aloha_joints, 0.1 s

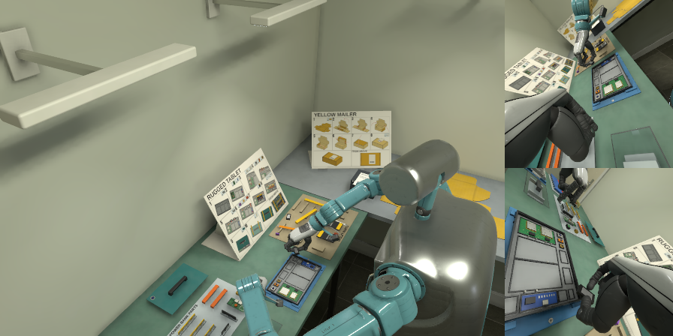R joints 64 42 -80 116 31 -54 38, 480 -80 39, 16 2 -99, 73 67 13, 6, tips 17 32 107, 19 61 108, 6 45 63. L joints 74 64 -81 110 91 -48 -26, 457 220 71, 0 0 -100, -42 91 0, 0, tips 21 -44 80, 18 -48 125, 6 -43 74. Torso joints 292. Base. Camera 14 922 1145, 46 -70 -55, -84 -54 -2
[1.290, 1.119, -1.406, 1.921, 1.591, -0.830, -0.449, 0.00, 0.021, -0.044, 0.080, 0.018, -0.048, 0.125, 0.006, -0.043, 0.074, 1.118, 0.737, -1.403, 2.028, 0.544, -0.937, 0.671, 0.06, 0.017, 0.032, 0.107, 0.019, 0.061, 0.108, 0.006, 0.045, 0.063, 0.292, 0.000, 0.000, 0.000]

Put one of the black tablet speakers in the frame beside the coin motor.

[1.290, 1.119, -1.406, 1.921, 1.591, -0.829, -0.450, 0.00, 0.021, -0.044, 0.081, 0.018, -0.048, 0.125, 0.006, -0.043, 0.074, 1.019, 0.520, -1.346, 2.014, 0.281, -1.269, 1.002, 0.00, 0.017, 0.037, 0.104, 0.020, 0.054, 0.104, 0.006, 0.045, 0.063, 0.292, 0.000, 0.000, 0.000]
